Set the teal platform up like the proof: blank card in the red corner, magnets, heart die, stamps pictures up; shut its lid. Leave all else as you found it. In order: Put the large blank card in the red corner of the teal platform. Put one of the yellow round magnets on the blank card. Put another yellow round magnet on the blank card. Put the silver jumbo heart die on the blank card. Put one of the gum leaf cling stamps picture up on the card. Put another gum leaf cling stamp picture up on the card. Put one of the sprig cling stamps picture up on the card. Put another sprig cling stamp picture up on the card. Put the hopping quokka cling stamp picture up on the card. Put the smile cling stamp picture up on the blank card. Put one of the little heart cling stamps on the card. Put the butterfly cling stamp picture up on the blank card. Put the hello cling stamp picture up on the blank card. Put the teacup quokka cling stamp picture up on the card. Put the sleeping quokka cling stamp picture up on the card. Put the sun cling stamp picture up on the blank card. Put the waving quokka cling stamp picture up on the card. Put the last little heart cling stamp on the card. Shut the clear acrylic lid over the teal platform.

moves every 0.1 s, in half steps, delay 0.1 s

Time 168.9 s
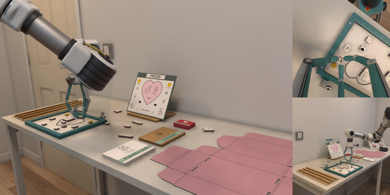C514 R424588530500600499425500567018t500485699i514507699m487508699e457528448

hold
hold
hold
R499506499503498500500
R500516497
R500524497
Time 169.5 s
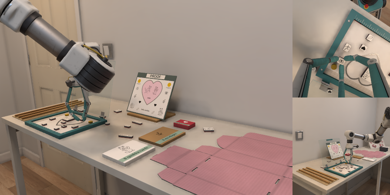C514 R424590530500600500426500567018t500485699i514508699m487508699e456528448

R500524497
R500520497
R499512499
R497506497m507496498
hold
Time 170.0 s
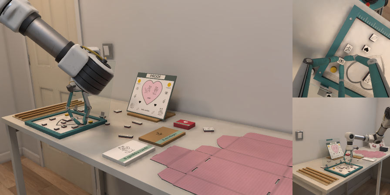C514 R424594530500600500426500567018t500485699i514508699m487508699e456529446

hold
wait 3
R500496497
hold
hold
hold
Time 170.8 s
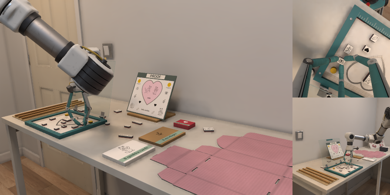C514 R424594530500600501426500567018t500485699i514508699m487508699e456529446

hold
R497496497t500502499i496498499m504498499
Rt500499500i500500501m500500501
Ri501501500m499500500
R499494499t500498500i501501499m499501499
R500482497t500498500i502501499m498501499
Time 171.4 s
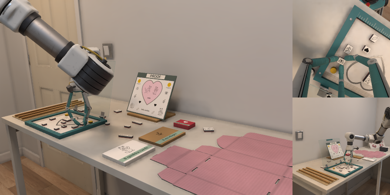C514 R424594530500600501426500567021t500484699i515508700m485509700e456529446

R505466494t500497500i502501500
R526450477500504500500
R554444457500506500500m499501500
R587454433500510500500t500499500
R612470415500512500500
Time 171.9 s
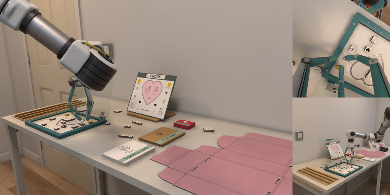C514 R432586525500600501428499569027t500480699i517509699m483510699e460524440

R625486406499514499500e512460376
R632492401499514499500
R632496401499514499500i501501500
R632498401499514499500
R621502407499514499500
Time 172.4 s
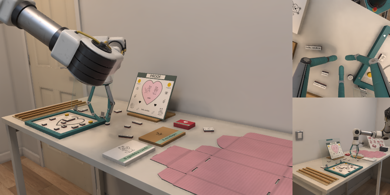C514 R458584505499600500435499576028t500480699i518510699m483510699e460516415

R608508419500512497500
R576518442
R544526467500504497500
R518522486499502499500
R504514496
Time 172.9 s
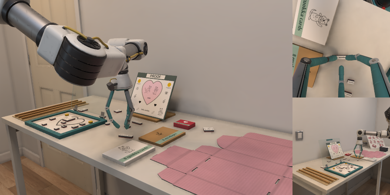C514 R474588494500600500439499579028t500480699i518510699m483510699e457515405

hold
hold
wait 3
R497496503
hold
R497498503
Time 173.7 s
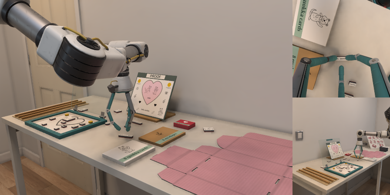C514 R474589494500600500439500580028t500480699i518510699m483510699e457515405

hold
hold
hold
R497504500t500497500i503501500m497501500
R497514500t500494500i505503500m495503500
R499526499
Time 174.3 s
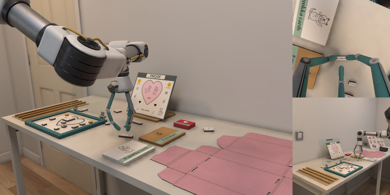C514 R474590494500600500439500580034t500477699i520512699m480512699e457515406

R499534499
R499534499
R497528500
R497516500
hold
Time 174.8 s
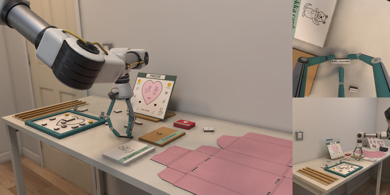C514 R474596494500600500439500580039t500474699i523513699m478513699e456517406

hold
hold
R499500499t500502500i498499500m502499500
Rt500504500i496497500m504497500
Rt500504500
Rt500504500i496498500m503498500
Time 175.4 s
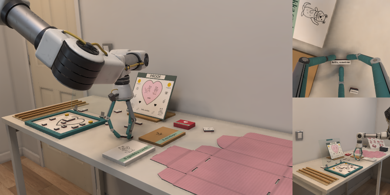C514 R474597494500600500439500580033t500477699i520511699m481511699e455517406

Rt500504500i496498500m504498500
Rt500504500i496498500
Rt500504500i496498500m504498500
Rt500504500i496498500m504498500
Rt500504500i496498500m504498500
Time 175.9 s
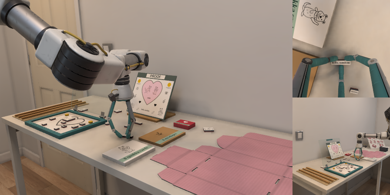C514 R474597494500600500439500580021t500483699i514508700m485509699e455517406

R499496501t500505500i499500500m499500500
R497484500t500502499i496498498m504497498
R495466503500498497500t500504498i492496497m509495497
R481438507500484497500m510494497
R460420515500464500500t500504499i494498499
R428428529500434500500i496501499m508495497
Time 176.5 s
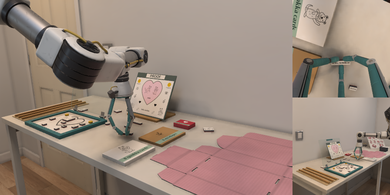C514 R473591494501600500436500577014t500487699i510504698m486508699e457514406

R402450541499408501500
R384476549497390500500i496502499
R377490550497384500500m507494497
R374496551499382501500
R374498551500382503500
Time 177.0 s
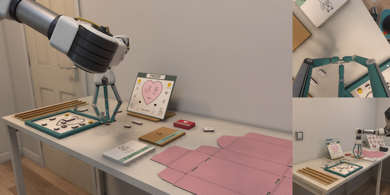C514 R452583503501600499402501520014t500487699i510505698m486508699e467506417

R374498551500382503500e548452611
R374498551501382501500i496502499
R379498547501388501500
R389498543500394500500e513480620
R392498543499396501500e485536597
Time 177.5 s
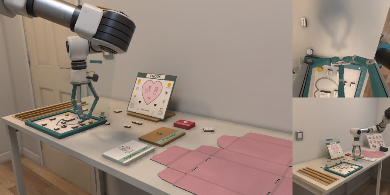C514 R427583514501600500419501441014t500487699i510506698m486508699e476497443

R389500543499394501500i496498499m508495498e462576584
R379500547500390503500e448592585
R375498549500386503500e441582595
R378502549499388501500e443564599
R389508546500394500500
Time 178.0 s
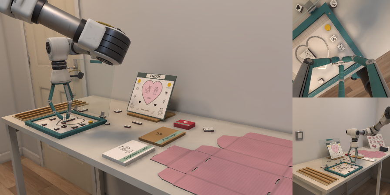C514 R404584523501600500483500401013t500487699i509503698m486509700e465514463

R413518534500416500500i496501499m507494497
R444530520501446501500
R472530507501474501500
hold
Rt500504499i496502499m506493497
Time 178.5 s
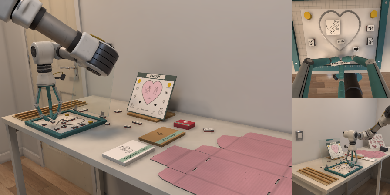C514 R390589529501600500530500404013t500487699i509503698m486508700e458520472

R499500499
hold
Rt500503499i497499499m508496497
hold
hold
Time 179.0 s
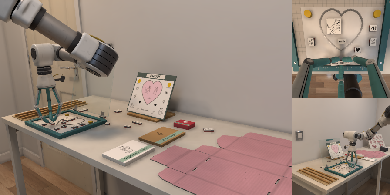C514 R390589529500600500530500405013t500487699i509503698m486509699e458520472

hold
R498496496i496501499m506494498
hold
hold
hold
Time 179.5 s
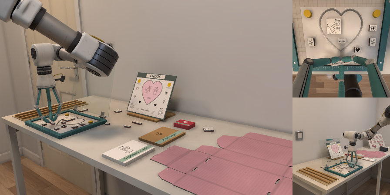C514 R390589529500600500530500405013t500487699i509503698m486509699e458520472

hold
R498508496500498500500
R498516496500496500500i496502500m506493498
R500524494
R498524496
R500520497500498500500i498500499m509495497
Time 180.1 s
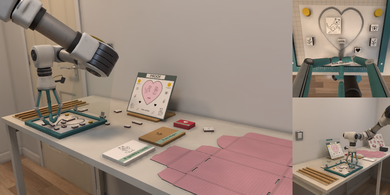C514 R391592529500600500531500405012t500487699i508503698m485508700e458521471

R499514499
hold
hold
hold
R499502499t500501500i499500500m506497498
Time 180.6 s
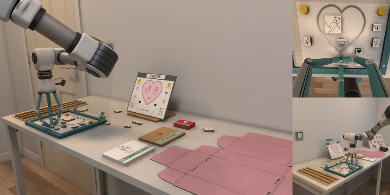C514 R391594529500600500532500405011t500489698i508504698m487507699e458521471

R499500499t500496501i503503501m502499499
Rt500492501i508505501m498502500
R499498499t500491502i509506502m496503501
R499488499t500492501i507505501
R499474499t500497500m498501500
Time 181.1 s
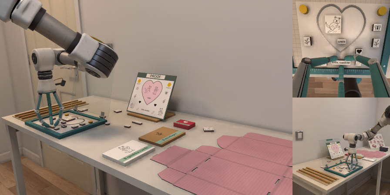C514 R391594529500600500532500405025t500481699i516509699m484510700e458521471

R499462499i501501500
R497460497t500501500
R497470497
hold
hold
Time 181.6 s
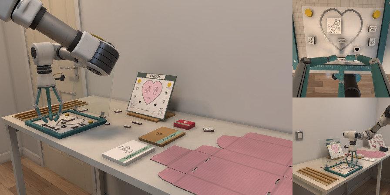C514 R391588529500600500532500405028t500480699i518510699m482510699e459519472

hold
hold
B502496504
B509486517
B518474531
B522467538
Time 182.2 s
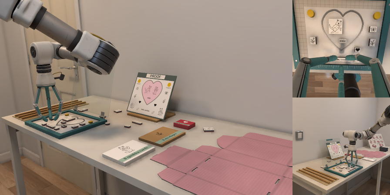C514 R389587532501600500535500406028t500480699i518510699m482510699e462519481

B519470533
B511483519
hold
hold
hold
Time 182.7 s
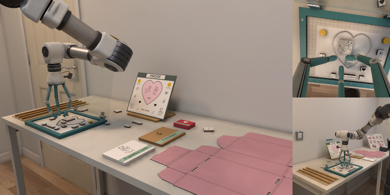C514 R394588545499600500542500409028t500480699i518510699m482510699e465519495

hold
hold
hold
hold
hold
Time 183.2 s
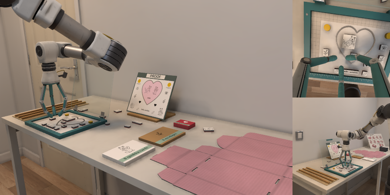C514 R391587544500600500542500409028t500480699i518510699m482510699e465519495

hold
hold
hold
R501484496t500495500i504502500m496502500
R512474492t500489500i509505500m491505500
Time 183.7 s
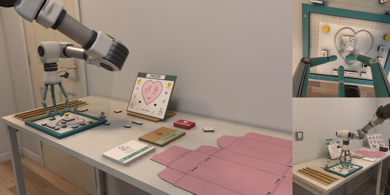C514 R392588544500600500542500409028t500480699i518510699m482510699e466519495

R544468481500504500500t500487500i511506500m489507500
R579474466499508499500m492505500
R614484452499510499500
R634492443499510499500
R632496446499510499500
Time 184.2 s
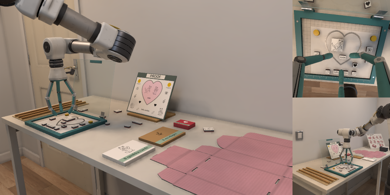C514 R405583539501600500538499407056t500466699i529517699m471517700e480501486

R619496451499510499500
R607496456499512499500e530250527
R614496457497522500500e497236548
R628496454496536499500
R646496454496556499500
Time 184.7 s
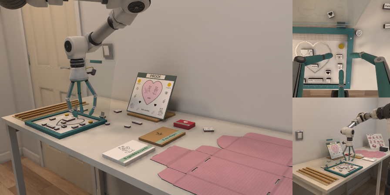C514 R430584528501600498529498404056t500465699i529517699m470517700e487453489

R658494456496576499500
R662494460496592499500
R664496464496600499500
R662498466494598497500e501466460
R661498465494588497500
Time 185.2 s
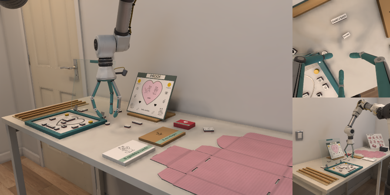C514 R459583520499600494479494402056t500465699i529517699m470517700e482432488

R661498465494570495500
R660498466496552496500
R658498465496534496500
R657498466497520497500
R657496466498516496500
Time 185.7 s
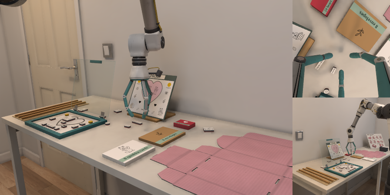C514 R496583513498600490434491425056t500465699i529517699m470517700e485432476

R657496469498518496500
R658498468497526495500
R658498468497532495500
R657498466495538493500
R655498468495542493500
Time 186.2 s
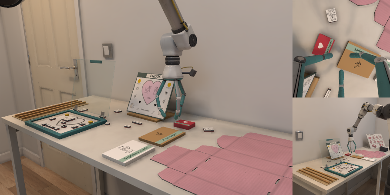C514 R529583506498599488423491437056t500465699i529517699m470517700e488442473

R644502468495540493500
R625510472498536493500
R585520480498524493500
R548526489
R517522496
